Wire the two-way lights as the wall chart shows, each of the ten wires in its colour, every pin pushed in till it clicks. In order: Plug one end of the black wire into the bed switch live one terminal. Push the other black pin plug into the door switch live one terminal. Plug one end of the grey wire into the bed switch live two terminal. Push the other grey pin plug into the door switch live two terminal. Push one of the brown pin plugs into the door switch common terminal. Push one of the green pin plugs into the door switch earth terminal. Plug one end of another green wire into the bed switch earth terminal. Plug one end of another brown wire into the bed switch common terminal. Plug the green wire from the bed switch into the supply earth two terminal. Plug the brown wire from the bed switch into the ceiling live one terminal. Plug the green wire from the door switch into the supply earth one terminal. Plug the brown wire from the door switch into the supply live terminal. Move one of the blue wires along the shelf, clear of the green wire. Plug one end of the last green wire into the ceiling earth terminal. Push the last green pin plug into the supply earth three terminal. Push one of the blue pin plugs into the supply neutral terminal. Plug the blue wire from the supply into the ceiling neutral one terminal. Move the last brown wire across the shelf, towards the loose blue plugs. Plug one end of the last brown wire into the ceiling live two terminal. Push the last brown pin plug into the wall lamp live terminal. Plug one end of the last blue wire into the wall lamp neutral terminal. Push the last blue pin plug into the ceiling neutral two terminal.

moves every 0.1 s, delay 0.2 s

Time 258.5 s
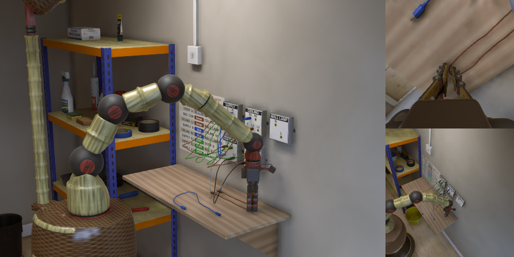C514 R562708760499600500507500600007e478578737

hold
hold
hold
hold
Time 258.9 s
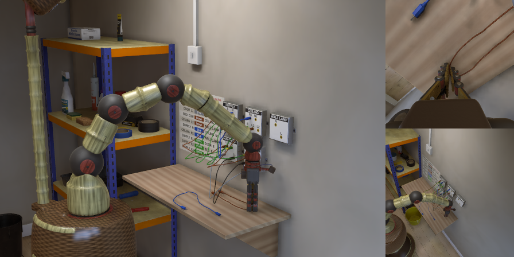C514 R562708760500600500507500600003e478578737

hold
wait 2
R499493498
R501485495500501500500
R505473487500506500500
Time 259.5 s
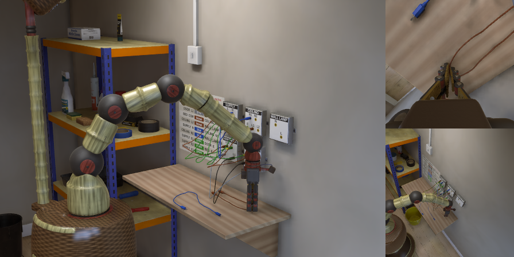C514 R562708759500600500507500600003e478578737

R507466479500511500500
R509462473501515500500
R510461471500518500500
R510461473500519500500
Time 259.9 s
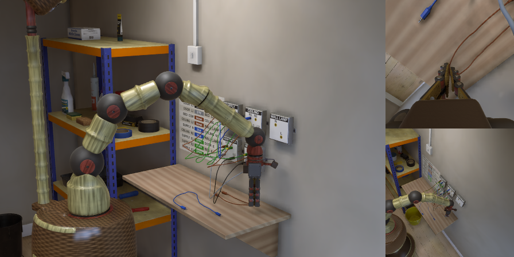C514 R564699755500600500515500599003e476574734

R511460476500518500500
R511458480499517500500
R510458484499517500500
R510457486500517500500
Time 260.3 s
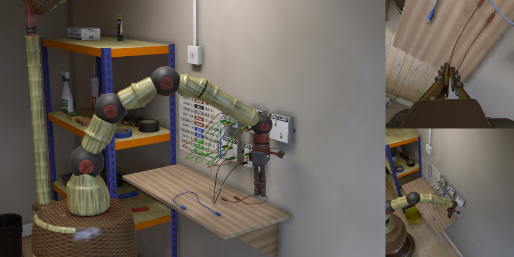C514 R569683743500600501541499591003e474569728

R510456487500516500500
R509456490500515501500
R507457494500514501500
R504460502500512500500
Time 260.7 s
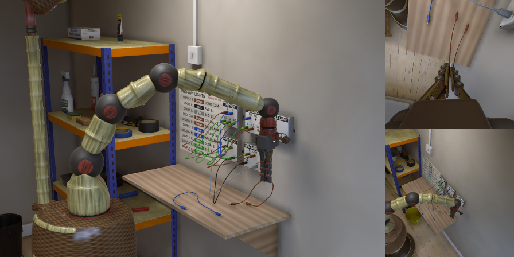C514 R574665737500600500562500578003e473565725

R499463510500510499500
R495469516500507500500
R493473519500505500500
R492476520500504500500
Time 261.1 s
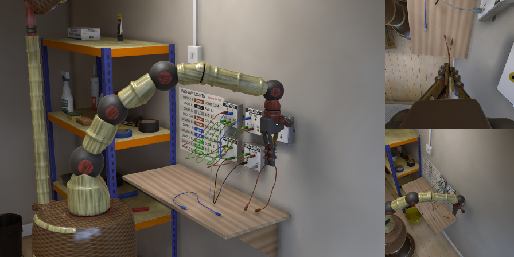C514 R577649738500600500575500566003e473563725

R492475520500503500500
R492475520500503500500
R492479520501504500500
R492493516
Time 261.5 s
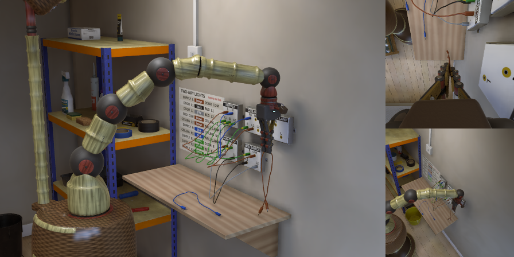C514 R574638746500600500579500561003e470560728

R493509511500501500500
R493521504
R491524499
R483525492
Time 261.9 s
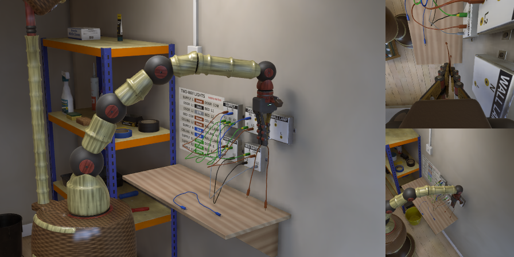C514 R572636753500600500582500558003e468559731

R474524485
R468523480
R467522478
R468524479
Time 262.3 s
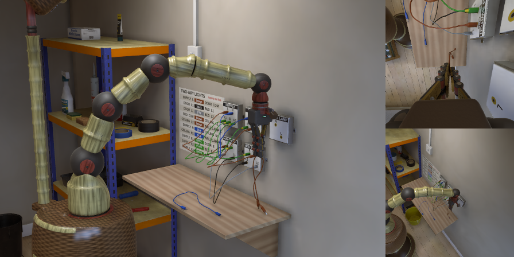C514 R566647750500600500582500558003e463557729

R469525479
R469527479
R468529478
R468534478
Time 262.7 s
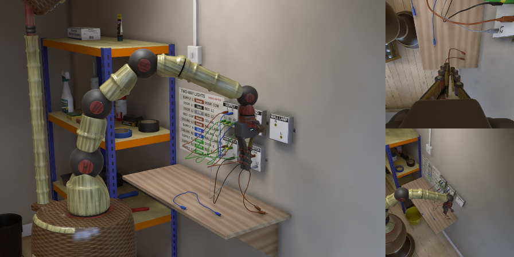C514 R552658741500600500582500558003e454552725

R470537479
R472539480
R474541481
R477542484
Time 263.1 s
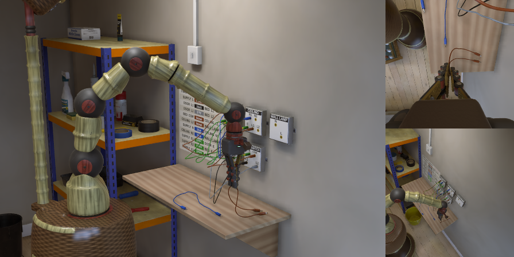C514 R539673732500600500582500558003e448551722

R480543486500500500500
R483543488
R485541490
R489530493
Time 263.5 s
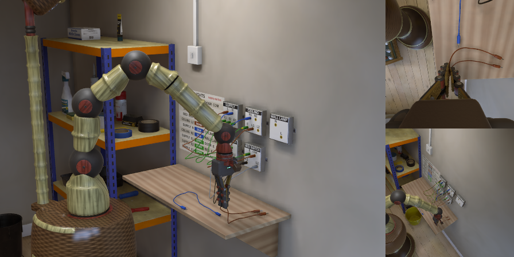C514 R530691725500600500582500557003e450554719

R492519495
R496508498
hold
hold
